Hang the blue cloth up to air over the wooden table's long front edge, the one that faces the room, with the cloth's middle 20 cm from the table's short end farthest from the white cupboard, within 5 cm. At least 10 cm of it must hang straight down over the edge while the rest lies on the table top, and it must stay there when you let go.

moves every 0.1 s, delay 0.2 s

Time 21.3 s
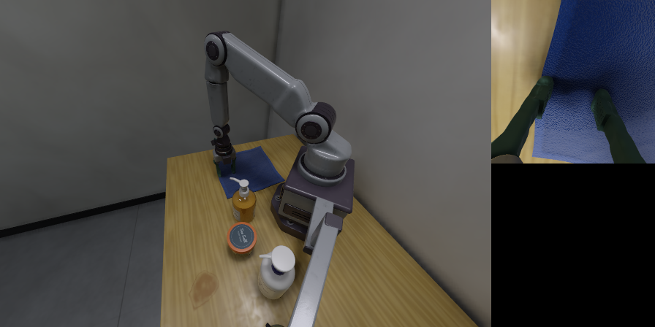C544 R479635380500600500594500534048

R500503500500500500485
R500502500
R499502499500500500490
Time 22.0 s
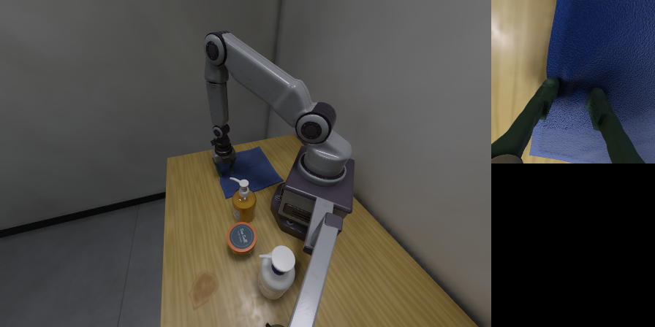C544 R478635380500600500594500534025

R499502499500500500490
R499502499500500500490
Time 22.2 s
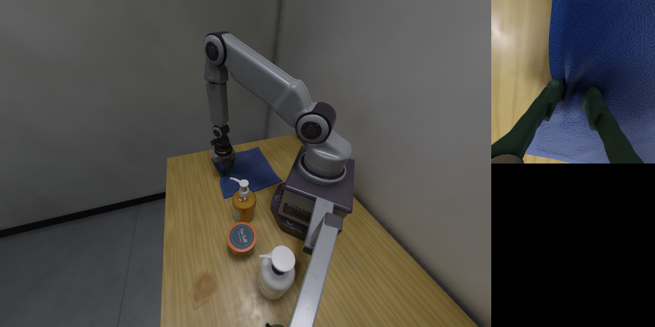C544 R478635380499600500594500534025

R499501499499500500492
R499501499499500500492
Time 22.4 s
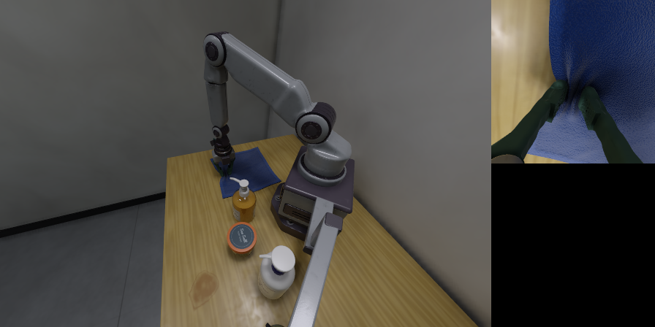C544 R478635380499600500594501534016

R500501499500499500493
R500501500
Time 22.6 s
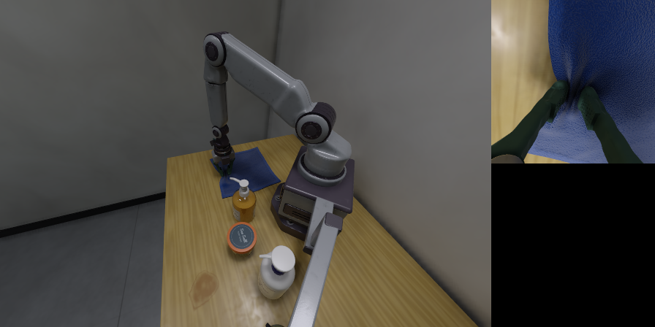C544 R478635380500600500594500534007

hold
hold
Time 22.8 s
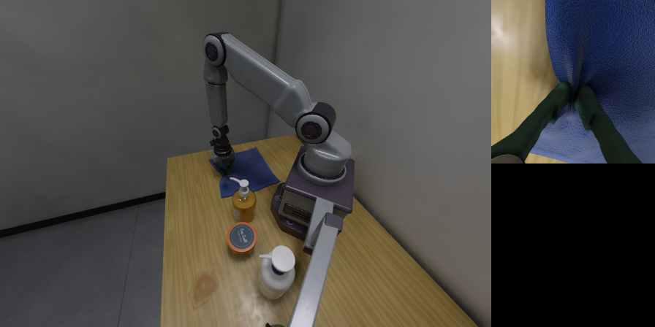C544 R478635380499600500594501535007

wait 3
R495497498
R488492496499501501500
R478489493499501503500
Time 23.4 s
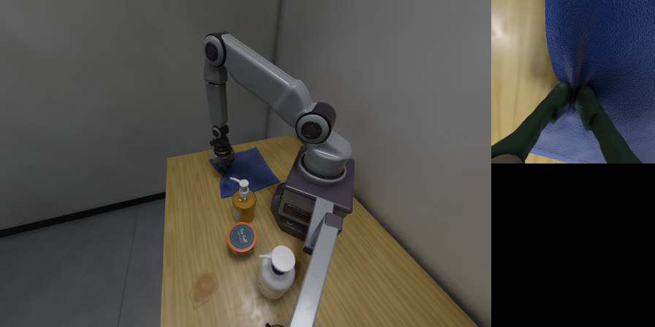C544 R477635379500600500594500535007

R469489491498500505500
R461493488498500505500
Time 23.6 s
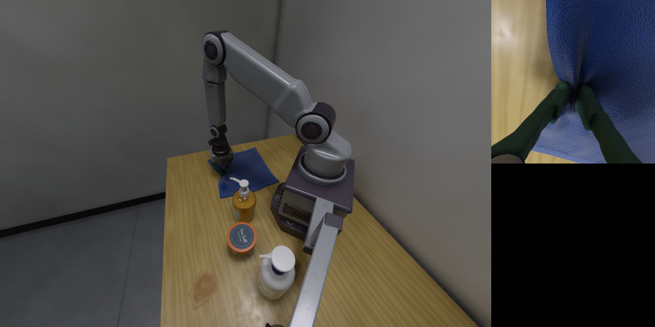C544 R474633378498600500594502534007

R455497486498501505500
R452499485498501506500
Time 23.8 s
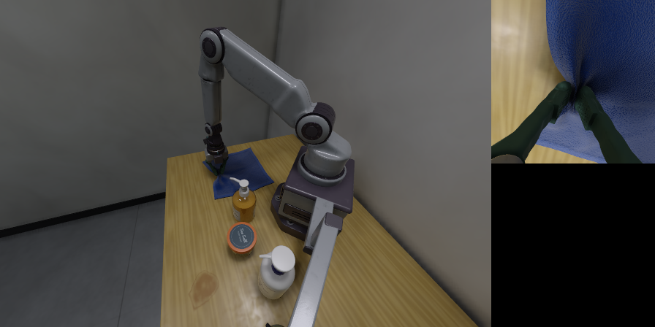C544 R469631377495600498594505534007

R453500485498501506500
R453500486498501506500
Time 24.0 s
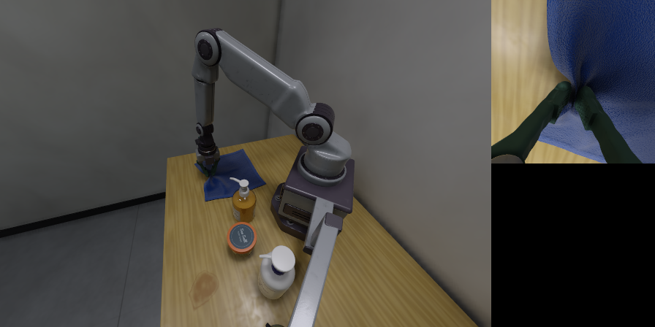C544 R456630373491600497594510533007

R452500486498501506500
R452499486497501506500
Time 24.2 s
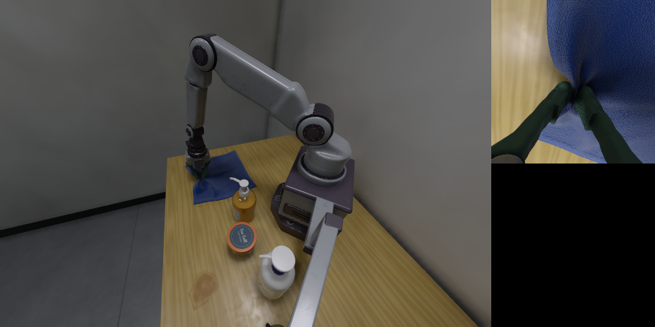C544 R448630370488599496594513533007

R452500485497501506500
R453501485498501507500
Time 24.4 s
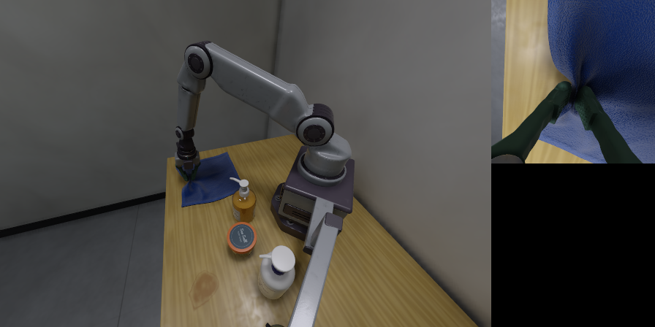C544 R435630366483598494593518531007

R454504486498501507500
R460512488499501505500
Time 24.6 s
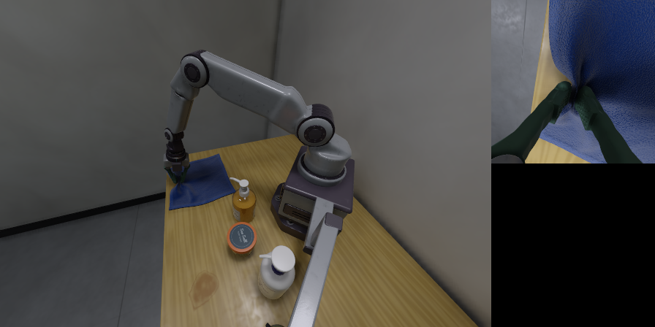C544 R427630364480598493593522531007

R469519490499501503500
R478522494499500502500
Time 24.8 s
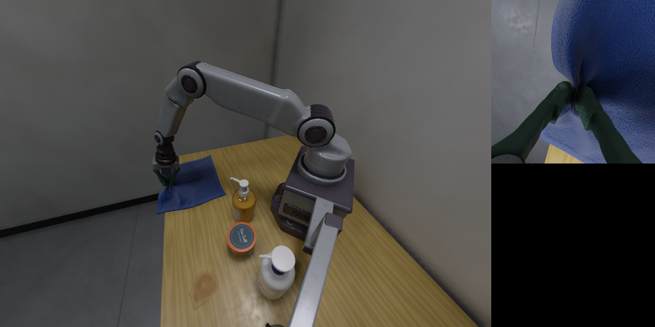C544 R417631361475596491592527530007

R485521496
R491517497
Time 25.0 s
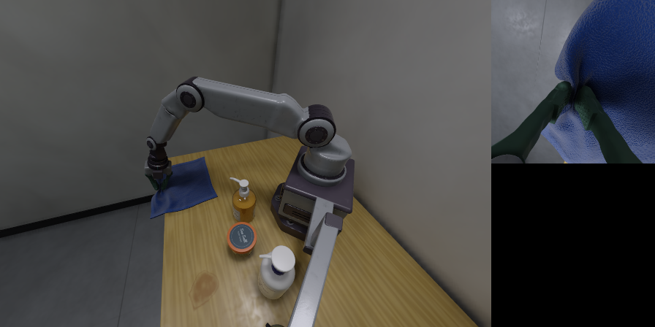C544 R410635358473596491592528529007

R496512499
R498506500
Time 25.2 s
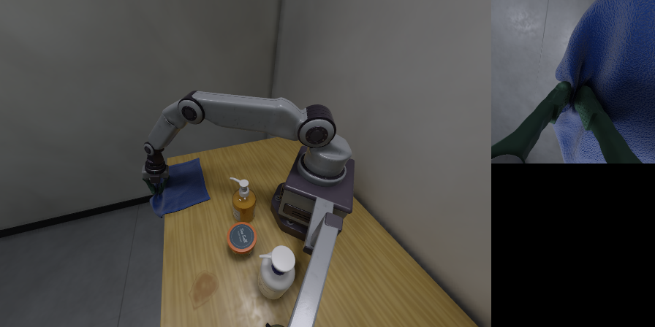C544 R406640357473596490591529529007

hold
R500500500
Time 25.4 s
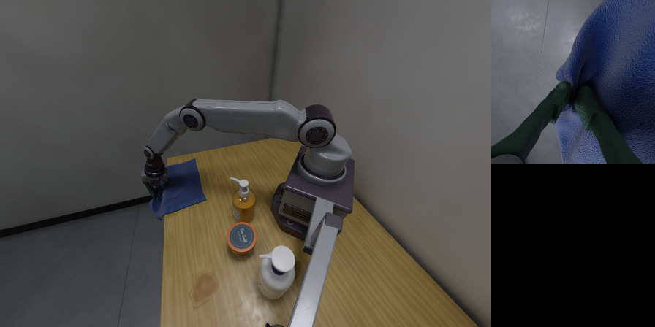C544 R405642357473596491591529529007

hold
hold
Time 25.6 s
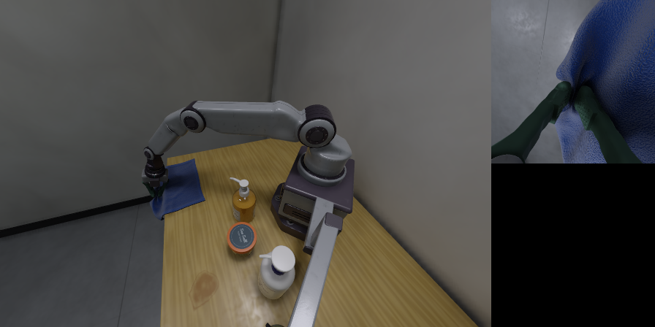C544 R405643357472596491591529529007

hold
hold
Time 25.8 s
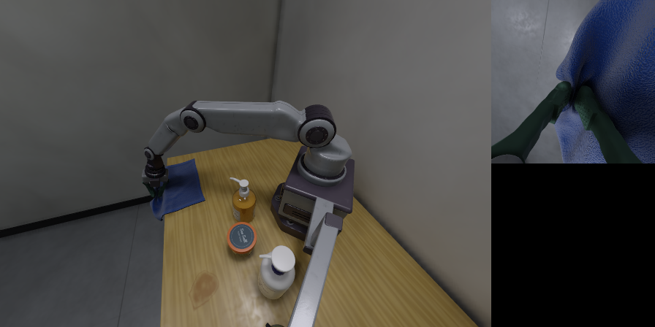C544 R405643357472596491591529529007

R500502501
R500504501
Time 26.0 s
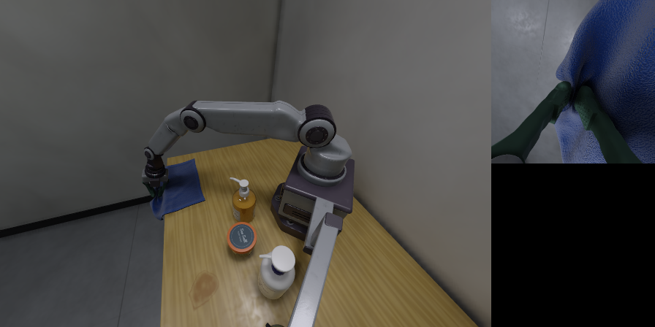C544 R405643357472596491591529529007

R502503501
R505502501
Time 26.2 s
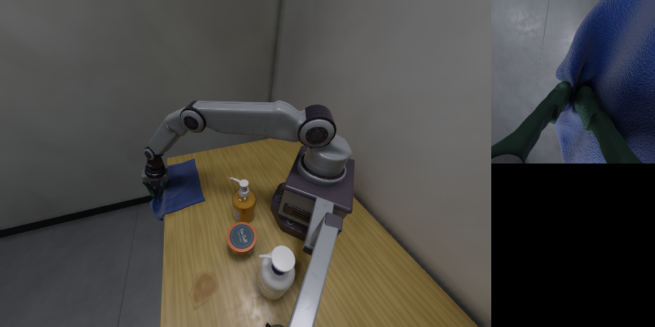C544 R405643357472596491591529529007

R506502502
R500500500500500500495
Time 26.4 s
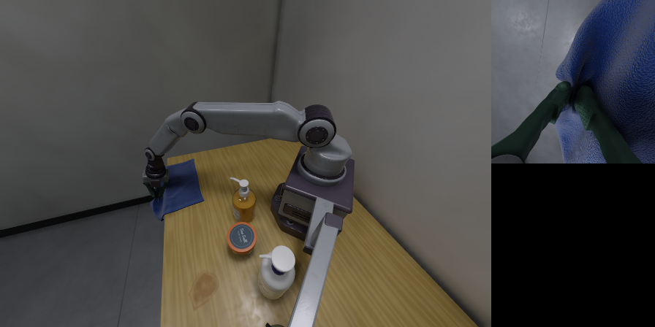C544 R406644357472596491591529529007

R499501499
hold
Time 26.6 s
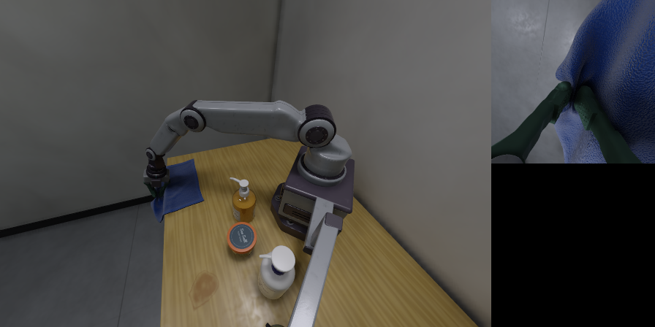C544 R406643357472595491591530529006

hold
hold
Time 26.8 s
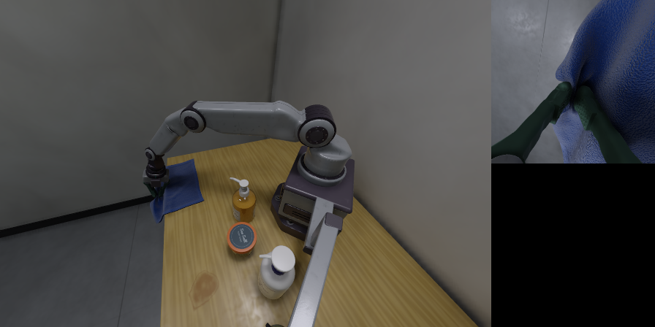C544 R406644357472596491591529529005

hold
R500500500500500500512
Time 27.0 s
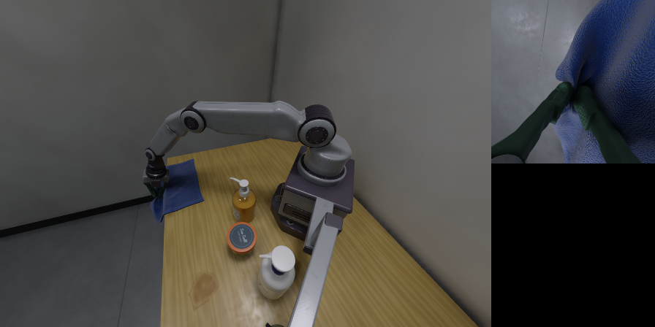C544 R406644357472596491591529529005

R500499500500500500518
R499499500
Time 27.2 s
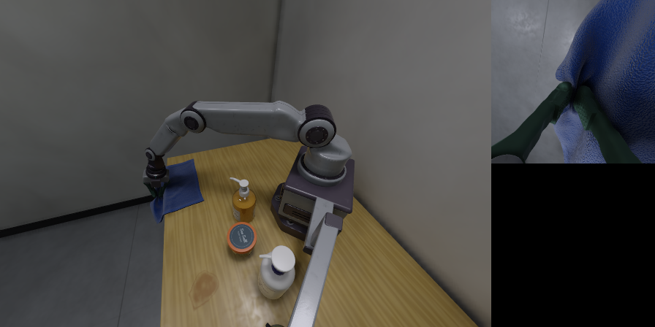C544 R406644357472596491591529529005

R499499500500500500523
R499499500
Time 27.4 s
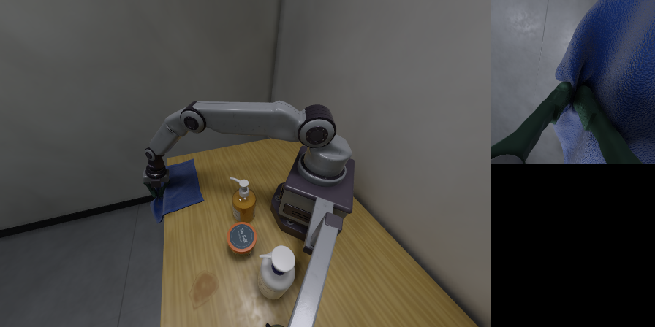C544 R406644357472596491591529529005

R501499500500500500516
R503500500
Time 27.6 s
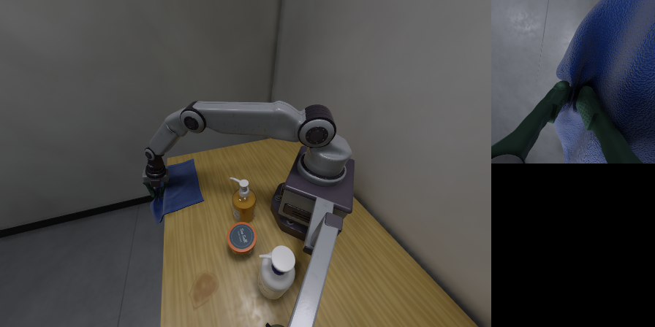C544 R405643357472596491591529529017

R503500501
R499495500
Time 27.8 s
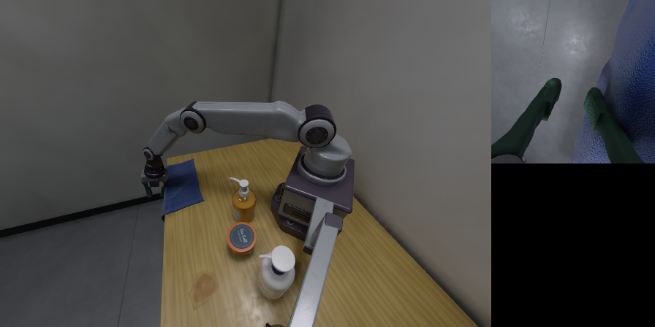C544 R405642357472595491591530529031

R495487498500500500511
R494475498
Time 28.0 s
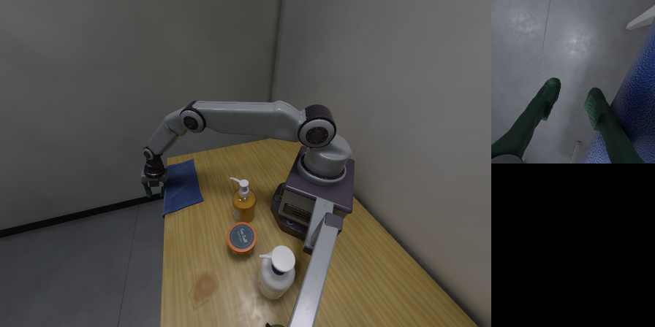C544 R405642357472596491591530529032

R496466499500500500540
R500459500499500500540
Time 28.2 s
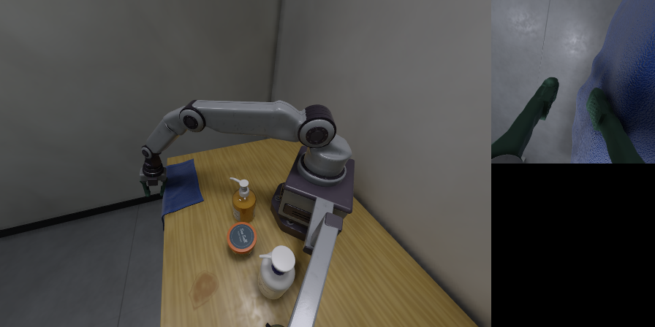C544 R404640357472596491591529529042

R504458501499500500540
R506463502500500500529
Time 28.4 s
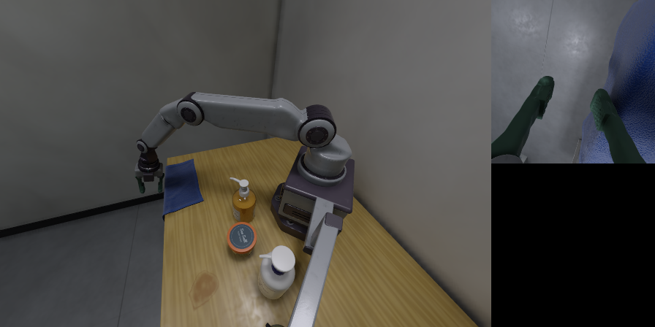C544 R403630356472596491591529529061

R506473502
R503485501
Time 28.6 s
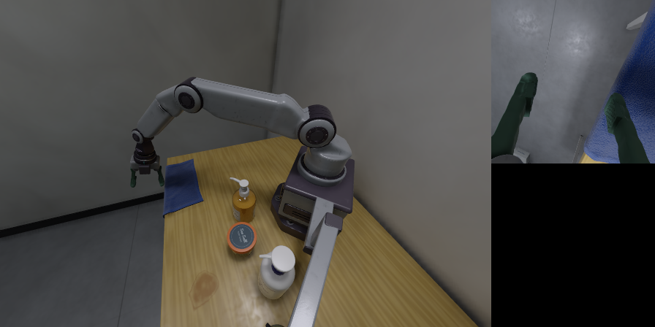C544 R404623357472595490591530529091

hold
R500500500
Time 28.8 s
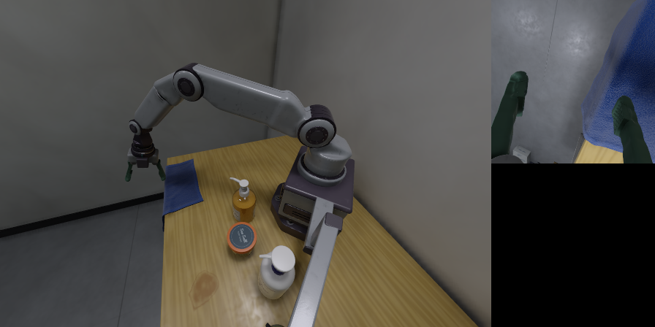C544 R405616357472595491591530529100

hold
hold
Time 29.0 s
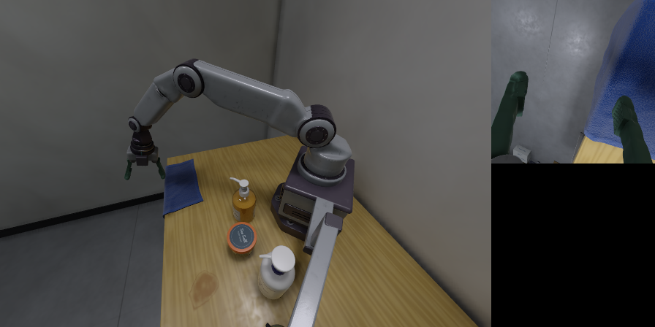C544 R405615357472595491591530529100

hold
hold
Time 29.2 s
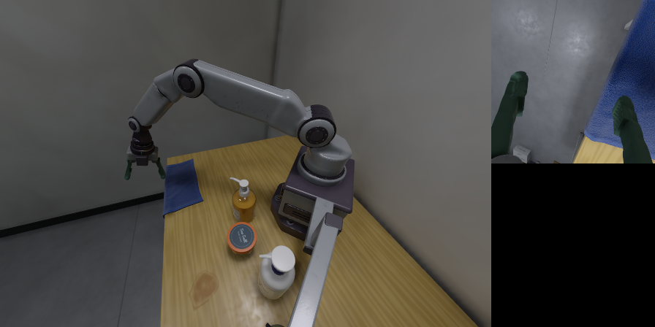C544 R406615357472596491591530529100

hold
hold
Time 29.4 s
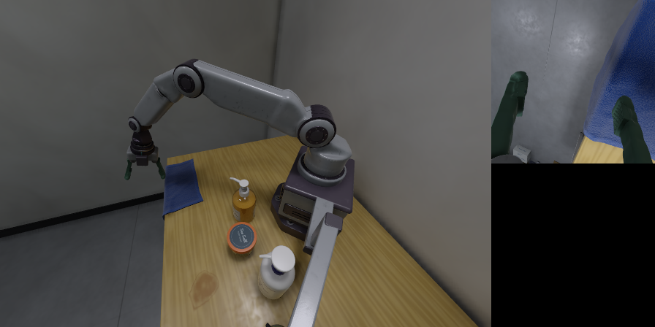C544 R406615357472596491591530529100

hold
hold
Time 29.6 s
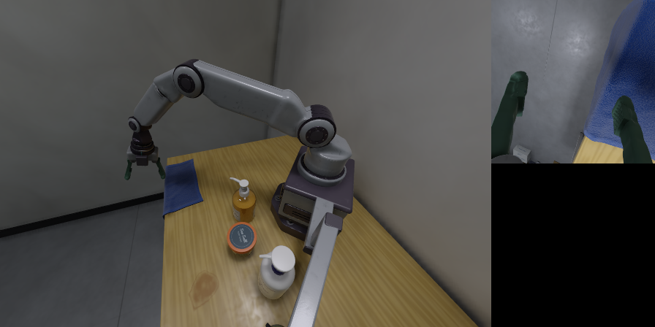C544 R406615357472596491591530529100

hold
hold
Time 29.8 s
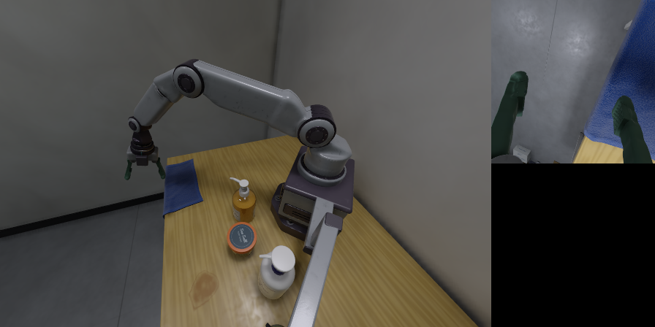C544 R406615357472596491591530529100

hold
hold
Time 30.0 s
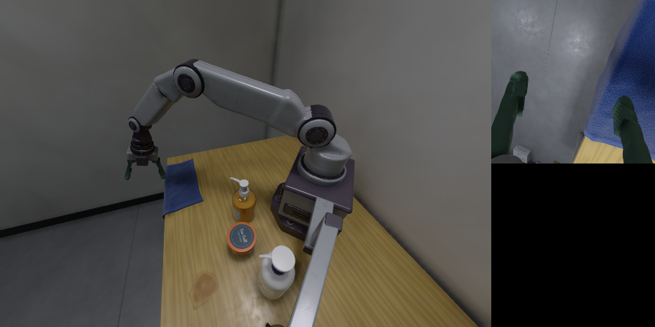C544 R406615357472596491591530529100

hold
hold
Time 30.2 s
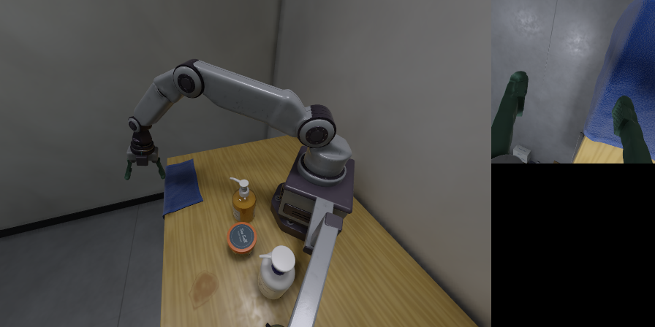C544 R406615357472596491591530529100

hold
hold
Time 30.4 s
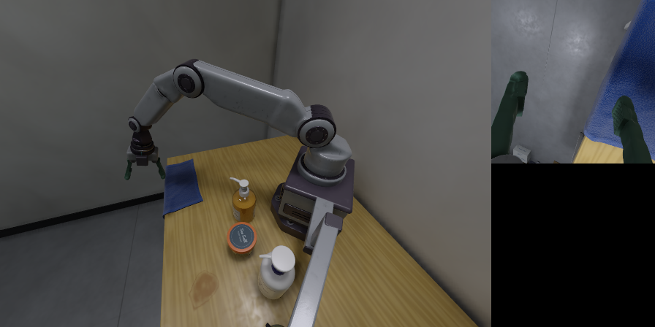C544 R406615357472596491591530529100

hold
hold
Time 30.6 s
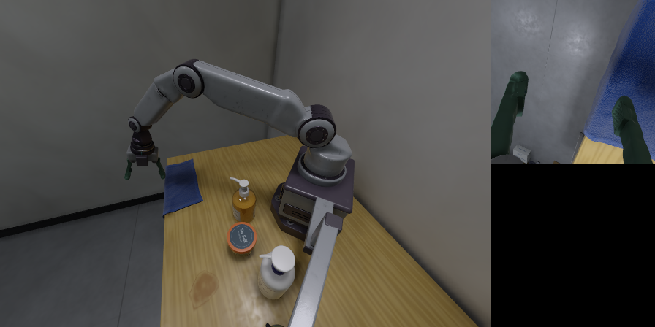C544 R406615357472596491591530529100

hold
hold
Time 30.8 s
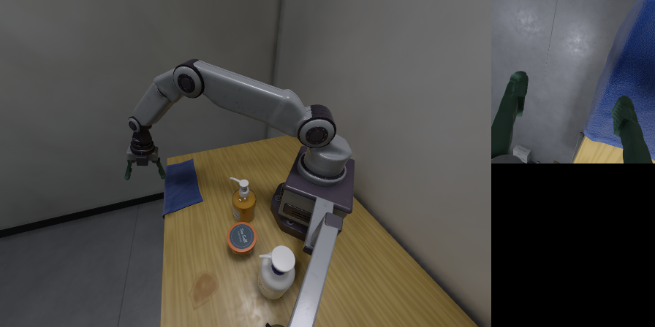C544 R406615357472595491591530529100

hold
hold
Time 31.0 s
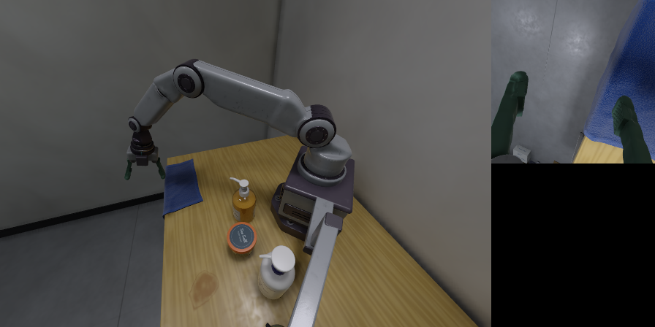C544 R406615357472595491591530529100

hold
hold
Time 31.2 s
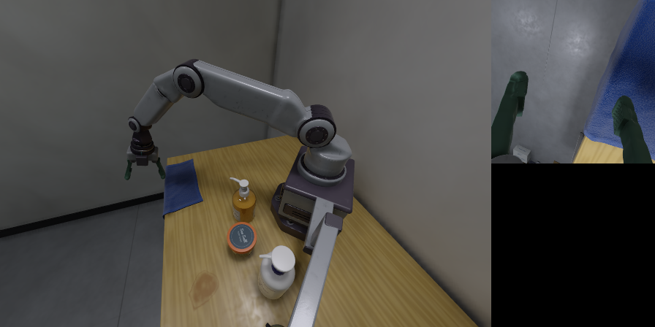C544 R406615357472596491591530529100

hold
hold
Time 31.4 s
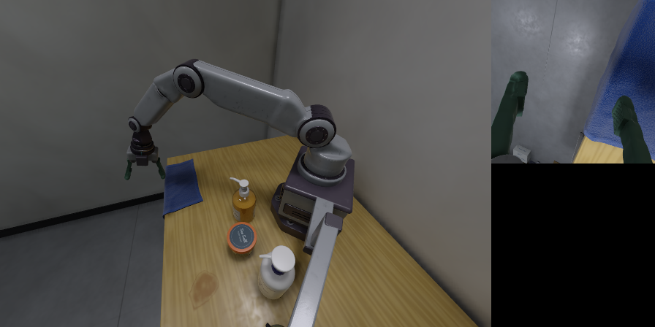C544 R406615357472595491591530529100

hold
hold
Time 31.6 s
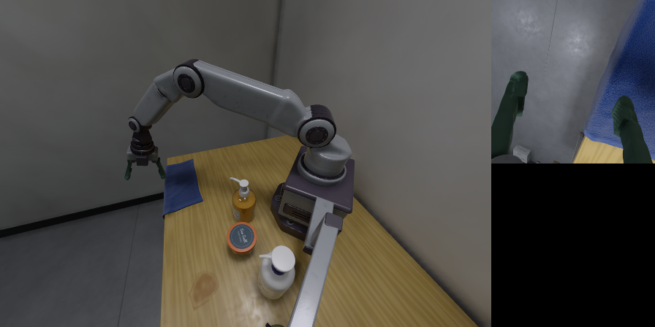C544 R406615357472596491591530529100

done
